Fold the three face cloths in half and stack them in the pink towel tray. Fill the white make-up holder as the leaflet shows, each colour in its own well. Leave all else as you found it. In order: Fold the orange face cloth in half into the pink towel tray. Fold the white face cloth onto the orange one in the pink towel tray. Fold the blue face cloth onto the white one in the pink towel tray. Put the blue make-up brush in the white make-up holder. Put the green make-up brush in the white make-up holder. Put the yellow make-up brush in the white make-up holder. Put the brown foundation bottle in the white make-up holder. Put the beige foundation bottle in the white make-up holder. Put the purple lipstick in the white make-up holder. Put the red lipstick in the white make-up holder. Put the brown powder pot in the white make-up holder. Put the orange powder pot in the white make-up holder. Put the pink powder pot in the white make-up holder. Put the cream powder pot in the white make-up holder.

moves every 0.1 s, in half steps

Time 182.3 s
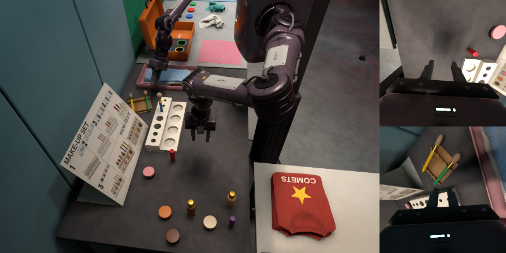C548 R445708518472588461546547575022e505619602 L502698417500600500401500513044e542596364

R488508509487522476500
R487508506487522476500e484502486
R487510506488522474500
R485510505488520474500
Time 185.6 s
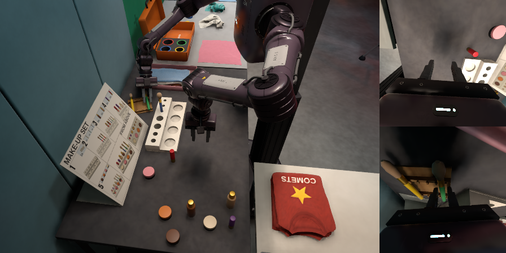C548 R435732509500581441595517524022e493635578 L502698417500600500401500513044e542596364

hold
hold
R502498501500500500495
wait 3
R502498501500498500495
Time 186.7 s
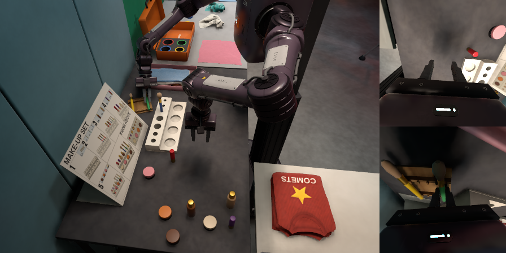C548 R434732510501581441595517525012e493635577 L502698417500600500401500513044e542596364

hold
hold
hold
R502494501
R504488501
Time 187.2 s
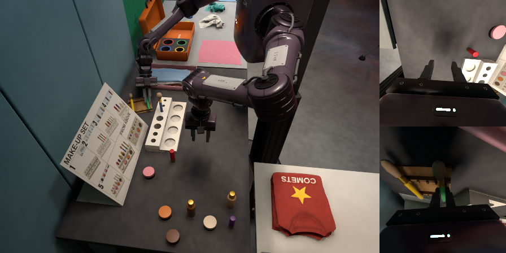C548 R435731509501581441595517525012e493635578 L502698417500600500401500513044e542596364

R506478502
R508470503
R510464502
R511460500501498503500
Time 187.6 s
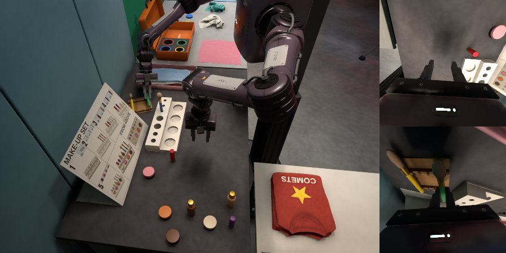C548 R436724510500581441595517525012e494632582 L502698417500600500401500513044e542596364

R510466497505492510500
R510478497508484518500
R510484497511480523500
R510482497512480526500
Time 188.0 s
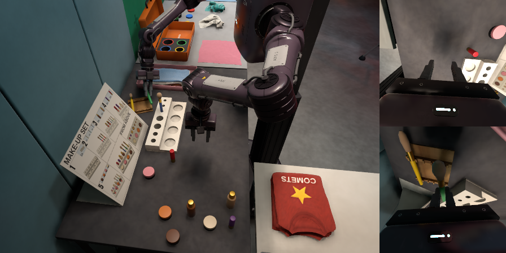C548 R438719509495584447588529538012e496629587 L502698417500600500401500513044e542596364

R510482495513480524500
R511482493513478524500
R510482495512478526500e495482507
R510482495512480526500
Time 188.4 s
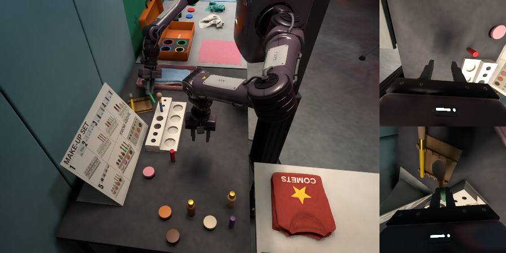C548 R440716508487588454574540555012e496626590 L502698417500600500401500513044e542596364

R511482493512480526500
R511482493513480524500
R511484493513480524500
R511484493513480524500
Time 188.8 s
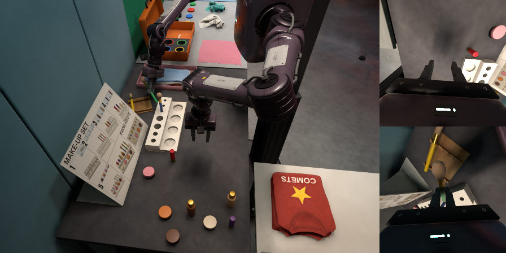C548 R442712506477588460556546569012e497623592 L502698417500600500401500513044e542596364

R511484493512480526500
R511484493512478526500
R513484494513478524500
R513486494513480524500
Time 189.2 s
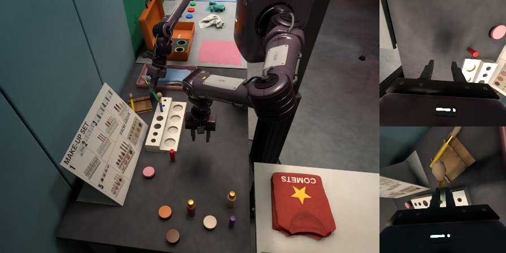C548 R444709504467587463534547581012e497621594 L502698417500600500401500513044e542596364

R511488493512480526500
R512488491512480526500
R514488492511480523500
R514488492513480524500
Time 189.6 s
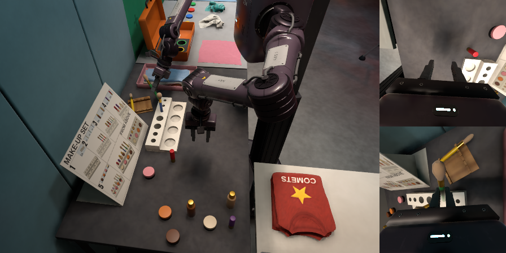C548 R446706502456583465512544589012e498621595 L502698417500600500401500513044e542596364

R514488492512480526500
R514490492512478526500
R514490492512478526500
R514490490512480526500
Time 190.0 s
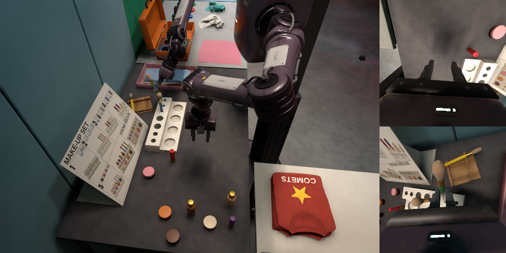C548 R449704500446577465489535593012e499620597 L502698417500600500401500513044e542596364

R515490488511480523500
R515492488511480523500e495496496
R514492490512480526500
R516492491512478526500
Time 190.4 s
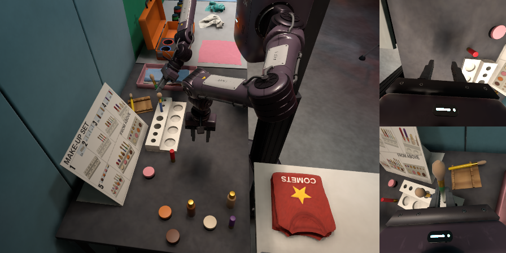C548 R452703498438569462469522592012e499620596 L502698417500600500401500513044e541596364

R516492491512478526500
R516492491512480526500
R514494490512480526500
R512496491511480523500
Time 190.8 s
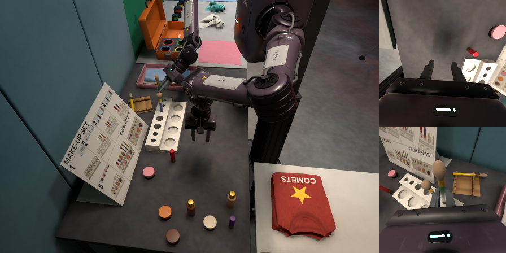C548 R455701495432560458451506587012e498621595 L502698417500600500401500513044e541596364

R511504493508486518500
R510512495505492510500e498518489
R507518498e506522496
R504516501e507518498
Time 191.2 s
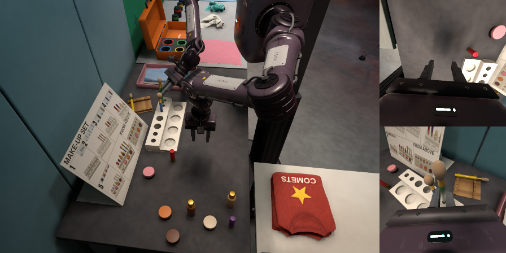C548 R456705495431557456447500585012e497624593 L502698417500600500401500513044e541596364

R504512501e503512497
R502506501
R502502501
hold
hold
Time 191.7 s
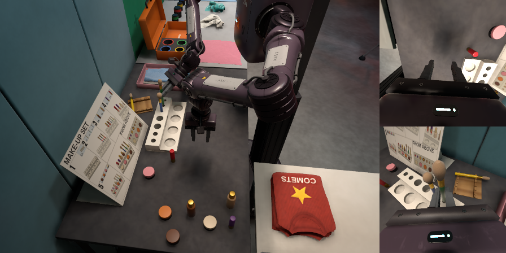C548 R456706495431557456447500585012e498626592 L502698417500600500401500513044e542596364

hold
R503502499
R501506496
R501510498
R502512501
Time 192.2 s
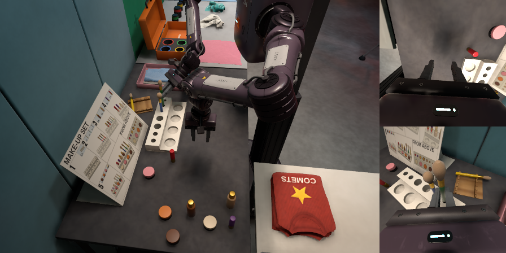C548 R456707494431557456447500585012e498627591 L502698417500600500401500513044e542596364

R504512501
R504510501
R501510503
R502510501
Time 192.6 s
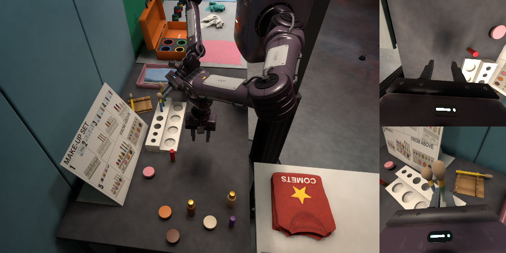C548 R456710494431557456447500585012e498628590 L502698417500600500401500513044e542596364

R502504501
R502500501
hold
hold
R502504501
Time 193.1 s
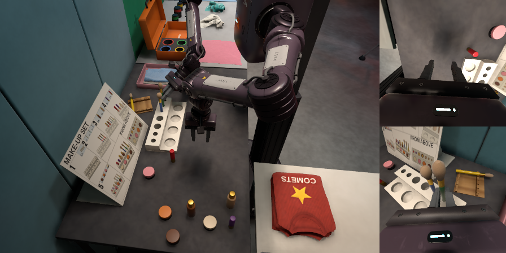C548 R456711494431557456447500585012e497628590 L502698417500600500401500513044e542596364

R502512501
R502516501
R502518501
R502518501
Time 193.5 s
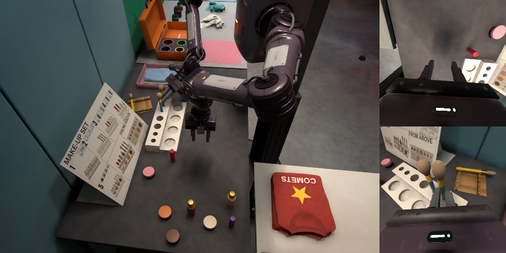C548 R456715494431557456447500585012e497630589 L502698417500600500401500513044e542596364

R502516501
R502512501
R502510501
R502506501
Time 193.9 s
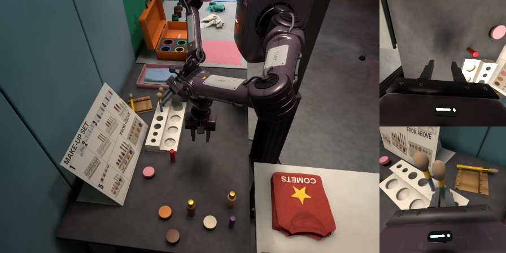C548 R456718494431557456447500585012e497632587 L502698417500600500401500513044e541596364

R502504501
hold
hold
R501502503500500500514
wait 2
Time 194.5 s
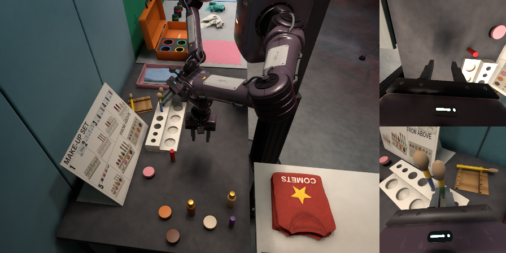C548 R456718494431557456447500585012e498632587 L502698417500600500401500513044e541596364

hold
hold
hold
hold
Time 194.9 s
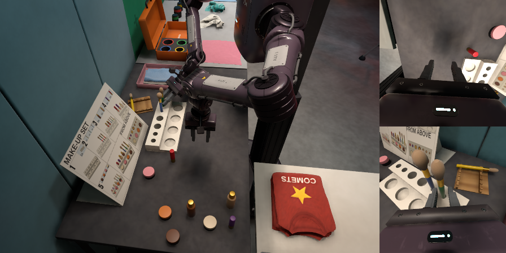C548 R456718494431557456447500585026e498632587 L502698417500600500401500513044e541596364

hold
hold
hold
R506496502
R509492505
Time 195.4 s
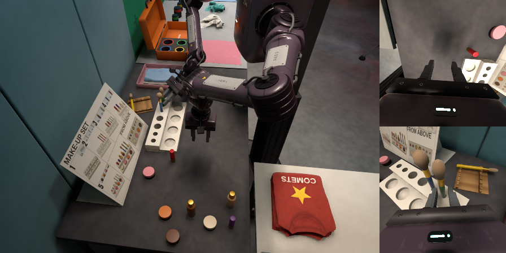C548 R457718494431557456447500585026e498632587 L502698417500600500401500513044e542596364

R517486511
R524482515
R525478520e523496530
R521474525499502497500e526492535
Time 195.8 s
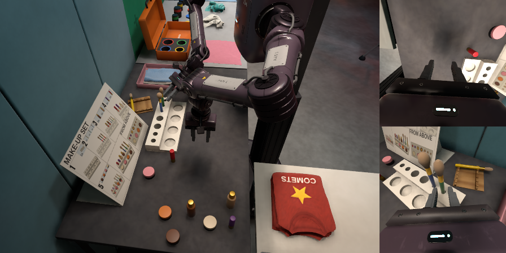C548 R461714498431558456447500585026e501631592 L502698417500600500401500513044e542596364

R512480526495508490500
R499486521490516481500
R488490521487522476500
R484490522486522474500
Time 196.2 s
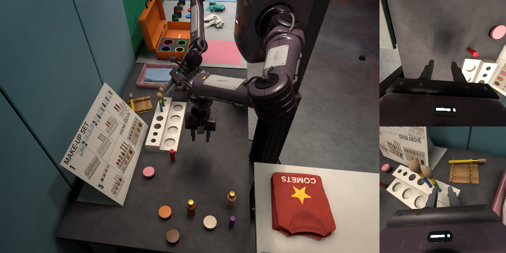C548 R460711503435564460459514590026e504627598 L502698417500600500401500513044e541596364

R484490522486522474500
R485490522488522474500
R485492524488520474500
R485492522486520474500
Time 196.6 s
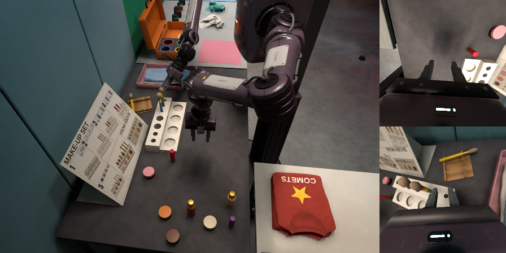C548 R456709508442573464479530593026e507622602 L502698417500600500401500513044e542596364

R485490522486522474500
R484490522488522474500
R484492520488522474500
R485494518488522474500
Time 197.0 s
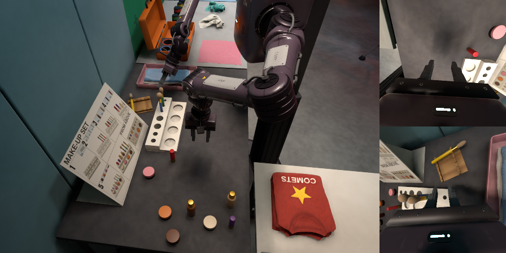C548 R452707512451580465502541591026e507619604 L502698417500600500401500513044e542596364

R484494515488522474500
R482496515488522474496
R483498513486520474500
R479498511486520474500
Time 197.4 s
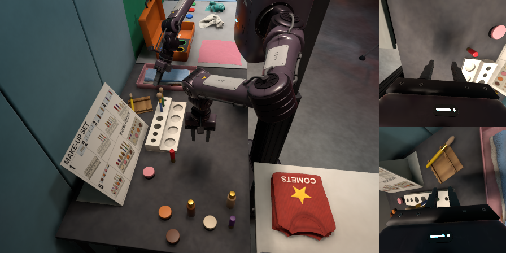C548 R448707515462585464526547584022e506618604 L502698417500600500401500513044e542596364

R474500512488522474500
R471502511487522476500
R468504505487522476500
R467506503488520474500
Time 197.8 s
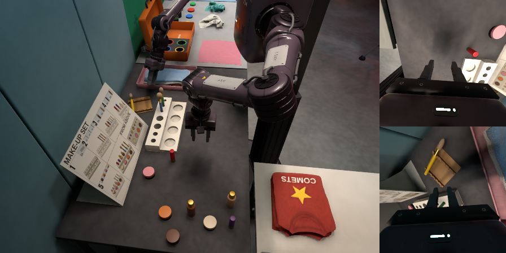C548 R441708517473588461549548573022e503619601 L502698417500600500401500513044e542596364

R465510502488520474500e470504470
R464512500487522476500
R465512498487522476500
R467512498488520474500
